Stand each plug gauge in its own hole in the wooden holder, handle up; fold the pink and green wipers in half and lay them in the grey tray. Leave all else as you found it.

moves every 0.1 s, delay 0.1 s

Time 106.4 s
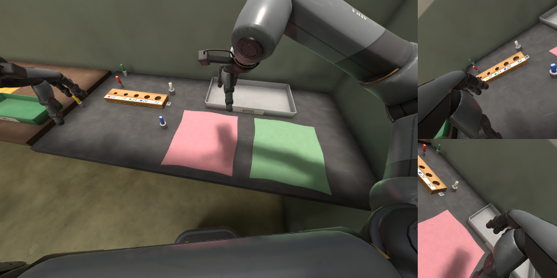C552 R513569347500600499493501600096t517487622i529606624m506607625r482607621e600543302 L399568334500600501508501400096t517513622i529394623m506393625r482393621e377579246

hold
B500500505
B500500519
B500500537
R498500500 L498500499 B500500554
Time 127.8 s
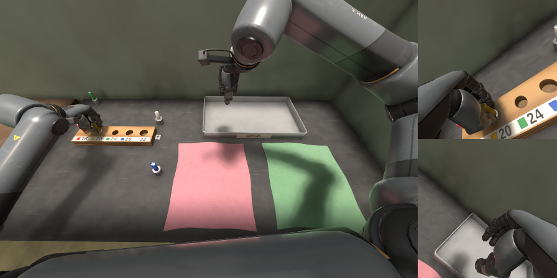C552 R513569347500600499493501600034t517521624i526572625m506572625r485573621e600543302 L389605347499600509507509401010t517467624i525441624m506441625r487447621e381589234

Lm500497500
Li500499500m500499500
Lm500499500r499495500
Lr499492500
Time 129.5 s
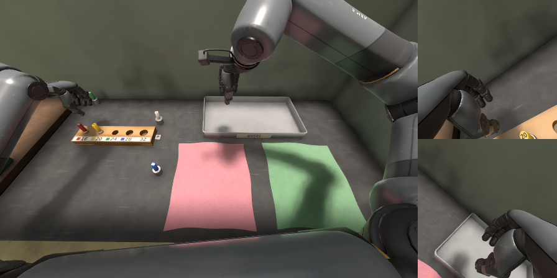C552 R513569347500600499493501600034t517521624i526572625m506572625r485573621e600543302 L380589360500600508507508401034t517478624i526428625m506428625r485428621e378580250

L470500545
L470501545501500501500
L470501545
L473504542
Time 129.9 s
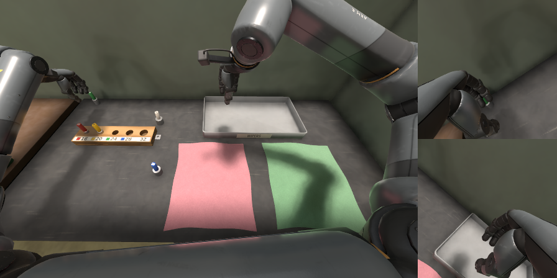C552 R513568347500600499493501600034t517521624i526572625m506572625r485573621e600543302 L366589380500600508507508401034t517478624i526428625m506428625r485428621e382574270

L477507536
L487512521
L496516507
L499512500
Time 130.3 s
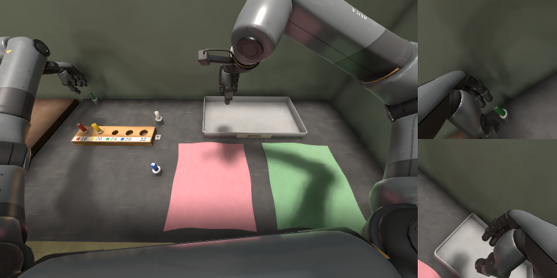C552 R513569347500600499493501600034t517521624i526572625m506572625r485573621e599543302 L356593394500600508508508401034t517478624i526428625m506428625r485428621e392566286

L499504499
hold
hold
L501503506
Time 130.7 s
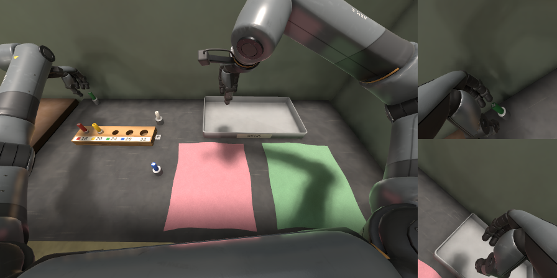C552 R513568347500600499493501600034t517521624i526572625m506572625r485573621e600543302 L356595394500600509508509401034t517478624i526428625m506428625r485428621e392567286

L500506512t500497500i500502500m500503500r500503500
L500509515i500501500m500502500
L501513514t501492499i500503500m500503499r501506500
L501515509t500496500i500504500m500505500
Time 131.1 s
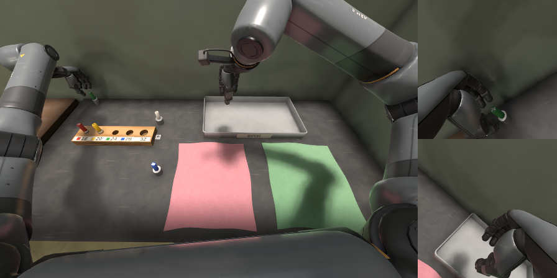C552 R513569347500600499493501600034t517521624i526572625m506572625r485573621e600543302 L356598399500600509508508401031t517477624i526429625m506430625r485430621e396563292

L501517505500501501500t500496500i500504500m500504500r501506500
L500519504t499498500i500504500m500504500r501506500
L501515503t500497500i500504500m500505500r501506500
L502507502t500496500i500504500m500504501r501506500
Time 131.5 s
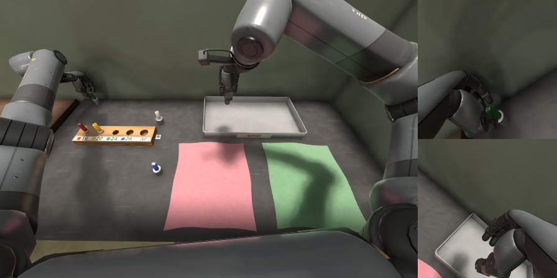C552 R513568347500600499493501600034t517521624i526572625m506572625r485573621e600543302 L356606401499600509507509401018t517471623i525434625m506440624r486438621e401562296

Lt500496500i500505500m500503501r501506500
L501500500t500496500i500505500m500504500r501506500
Lt500496500i500505500m500505500r501506499
Lt500501500i500505500m500505500
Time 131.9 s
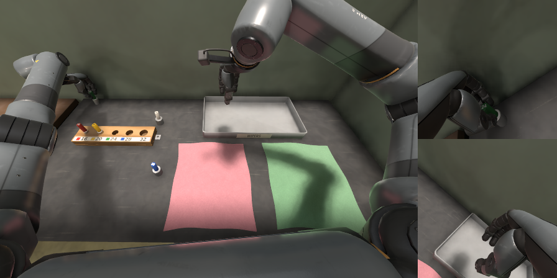C552 R513569347500600499493501600034t517521624i526572625m506572625r485573621e600543302 L356607401499600509507509401010t517468624i525439625m506445625r487445622e402561297

L499500499t500501500i500503500m500499500
R499500500 Lt501493498i500502499m500501499r500501500
Lt501485496i500504498m500501498
Lt502484495i500505498m500503498
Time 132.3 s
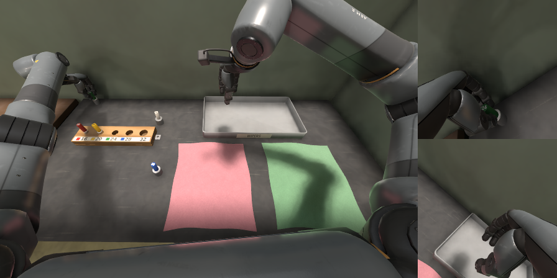C552 R513569347500600499493501600034t517521624i526572625m506572625r485573621e599543302 L356607401499600508507509401009t517469624i525442625m506446625r487448621e402561297

L500500499t501489497
Li499507498m500504499r500501500
hold
L501498500
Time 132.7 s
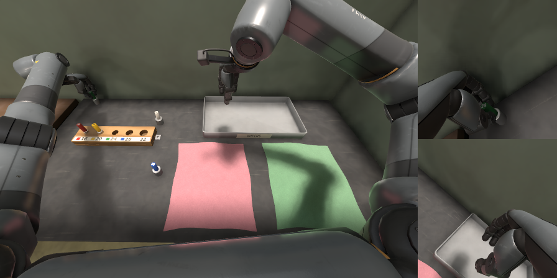C552 R513569347500600499493501600034t517521624i526572625m506572625r485573621e599543302 L356607401499600508507508401006t517465623i525440625m506446624r487448621e402562297

R501500500 L503491500
L505483496
L512484487
L518488479t502489497i499507497m500503498e480533469
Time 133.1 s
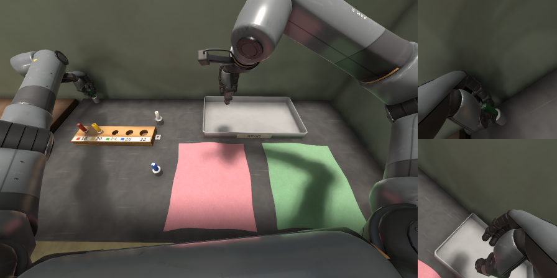C552 R513569347500600499493501600034t517521624i526572625m506572625r485573621e599543302 L358602400499600509507509401006t517465623i525440625m506447625r487449621e396567290

L521491474500500499500t502488496i499508497m500504498e483531467
L527493468t502486496i499509497
L533495461t502486495
L535494458t502485495i499510497m500505498
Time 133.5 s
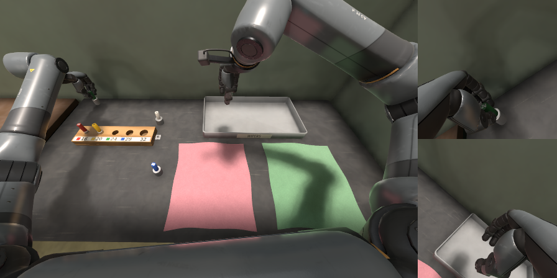C552 R513569347500600499493501600034t517521624i526572625m506572625r485573621e600543302 L369599387499600509507509401005t517465623i525440625m506447624r487449621e388581273

L535494459500500499500
L535494460
L535495460
L535495460499500499500
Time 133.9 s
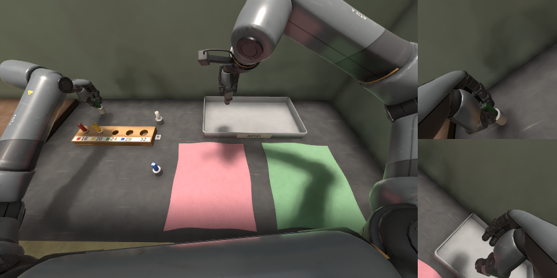C552 R513569347500600499493501600034t517521624i526572625m506572625r485573621e600543302 L382597372499600510507510401004t517464623i525440625m506447624r487449621e384586260

L535494460
L533494462
L529496467
L520501477
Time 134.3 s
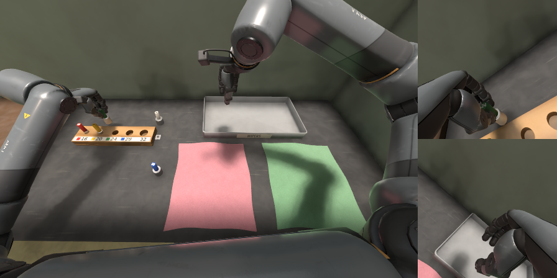C552 R513569347500600499493501600034t517521624i526572625m506572625r485573621e600543302 L398594354499600509507509401004t517464623i525440625m506448624r487449621e383591247

L511505487
L505504495
hold
hold
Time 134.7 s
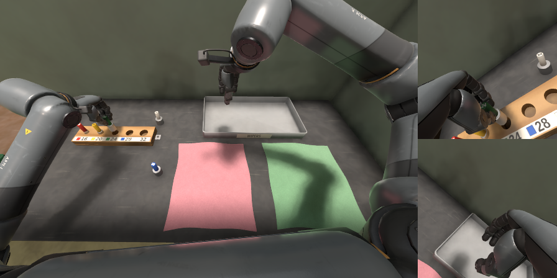C552 R513569347500600499493501600034t517521624i526572625m506572625r485573621e600543302 L404596347499600509507509401004t517464623i525440625m506448624r487449621e384593242

L500500500
L500502499
L499505498
L499507498
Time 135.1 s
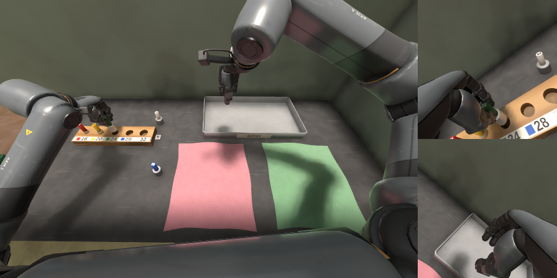C552 R513569347500600499493501600034t517521624i526572625m506572625r485573621e600543302 L404597347499600509507509401004t517464623i525440625m506448624r487449621e384594242

L500507499
L499506500t502486496i499511496m500503499
L498506502
L499507501
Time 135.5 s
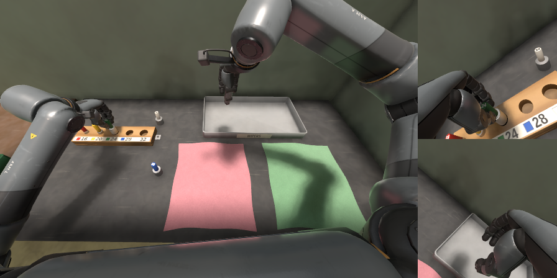C552 R513569347500600499493501600034t517521624i526572625m506572625r485573621e600543302 L403599347499600509507509401004t517464623i525440625m506448625r487449621e385594240

L500509500
L501511500
L501511500
L500506500
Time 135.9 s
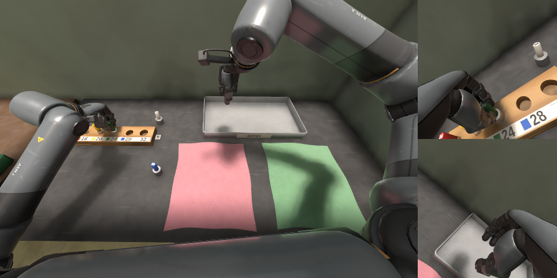C552 R513569347500600499493501600034t517521624i526572625m506572625r485573621e600543302 L403604347499600508507508401004t517464623i525440625m506448625r487449621e385595239

hold
hold
L500503501t502490497i499508497m500502499
Lt500496499i500503499m500501499
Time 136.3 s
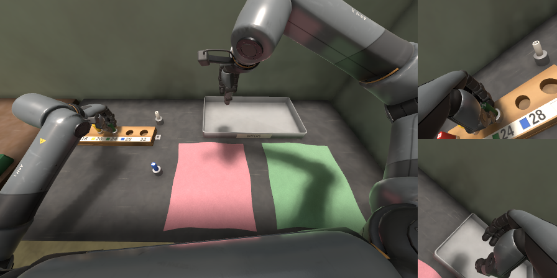C552 R513569347500600499493501600034t517521624i526572625m506572625r485573621e599543302 L403604347499600509507509401004t517465623i525440625m506448625r487449621e386596239

Lt500501500i500499500m500499500r500499500
Lt500501500i500499500m500498500r500498500
Lt500502500i500498500m500497500r500497500
L500501500t500502500i500497500m500497500r500497500
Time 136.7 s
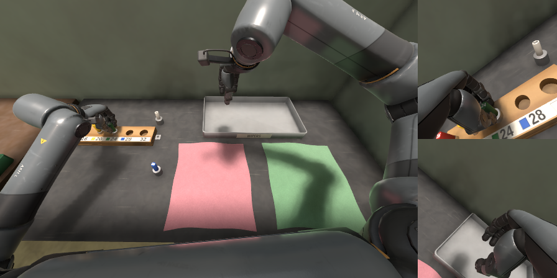C552 R513569347500600499493501600034t517521624i526572625m506572625r485573621e599543302 L403605347499600509507509401008t516467624i525439625m506447624r487448621e386596239

Lt500502499i500497500m500497500r500497500
L500499500t501502499i500499500
Li500501500
Lr500499500
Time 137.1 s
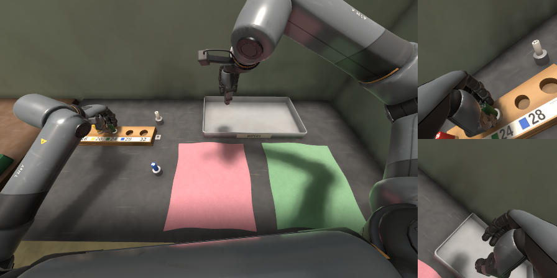C552 R513569347500600499493501600034t517521624i526572625m506572625r485573621e599543302 L403605347499600508507509401013t517470623i525436625m506443624r487445621e386596239

hold
hold
L500491500t500505501i501494500m500489500r499492500
L500481500t500510501i501490500m500485500r499486500
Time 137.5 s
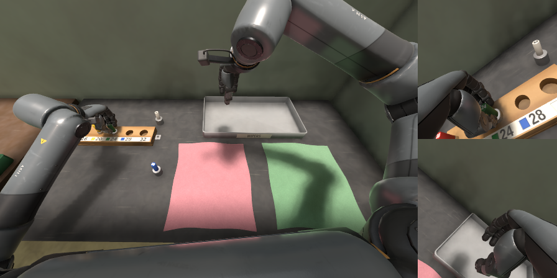C552 R513569347500600499493501600034t517521624i526572625m506572625r485573621e600543302 L403605347499600508507508401014t517470623i525438625m506443624r487444621e386596239

L503472501t500508501m500488500
L506469502500501500500m500493500r499490500
L510478504500507500500
L515491507500513500500
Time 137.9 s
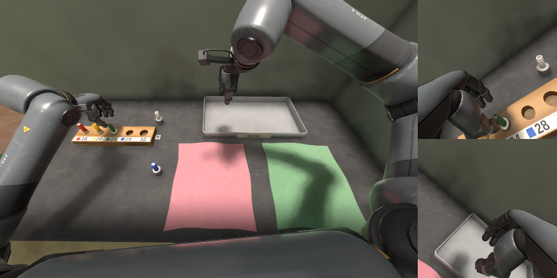C552 R513569347500600499493501600034t517521624i526572625m506572625r485573621e599543302 L405593348499600509505509401034t517478624i526428625m506429624r485429621e384593244

L519498509500516500500
L521499509500518500500
L522500510500518500500
L523500510501517499500
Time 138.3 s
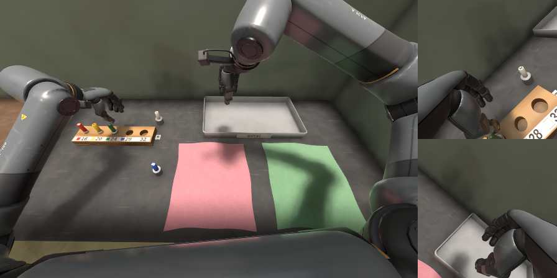C552 R513569347500600499493501600034t517521624i526572625m506572625r485573621e600543302 L414592352501600508480508402035t517479624i526428625m506428624r485428621e384591249

L523500510501517499500
L523499510500517500500
L523500510500517500500
L523500510500517500500
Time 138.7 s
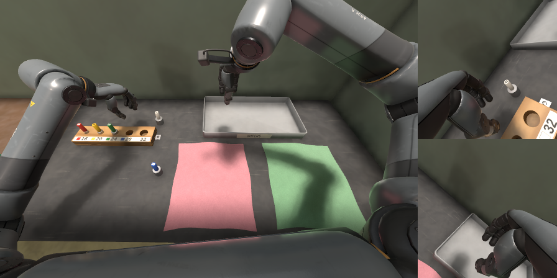C552 R513569347500600499493501600034t517521624i526572625m506572625r485573621e600543302 L424591356503600508455508411035t517479624i526428625m506428624r485428621e385589257

L522499510500517500500
L522499510500517499500
L523500510500517499500
L523500509500517500500
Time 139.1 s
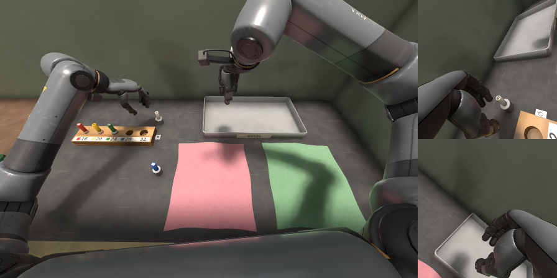C552 R513569347500600499493501600034t517521624i526572625m506572625r485573621e600543302 L435592361506600506431508428035t517479624i526428625m506428624r485428621e389587268

L522500509501516500500
L519502508501515500500
L512508505500509500500
L504512502
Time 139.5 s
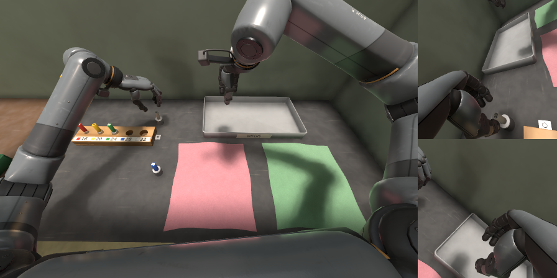C552 R513569347500600499493501600034t517521624i526572625m506572625r485573621e599543302 L443592364507600505418509444035t517479624i526428625m506428624r485428621e392586275

L500509500
hold
L500500500
hold
L500501501t500496500i500503500m500502500r500502500
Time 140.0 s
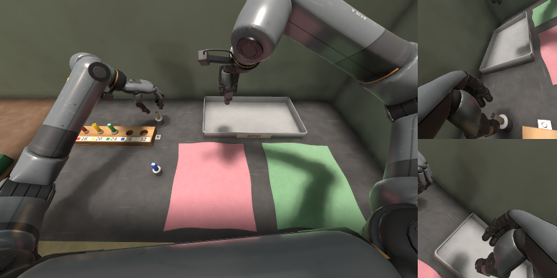C552 R513569347500600499493501600034t517521624i526572625m506572625r485573621e599543302 L443596365507600505418509444035t517479624i526428625m506428624r485428621e393587275

L501506505t500495499i500502499m500501500r500503500
L502512508t500491498i500505499m500502500r501506500
L502517507t500495500i500505500m500504500r500504500
L501520503i500503500m500505500r500505500
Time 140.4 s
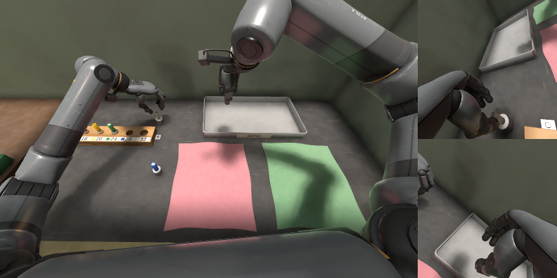C552 R513569347500600499493501600034t517521624i526572625m506572625r485573621e600543302 L444599367507600505418509444026t517473623i526431624m506430624r486432621e394588276

L500519500t500499501i500503501m500505500r500505500
L500515499t500502500i500504500m500505500
L500509500m500505500r500505500
Li499506500m500505500r500505500
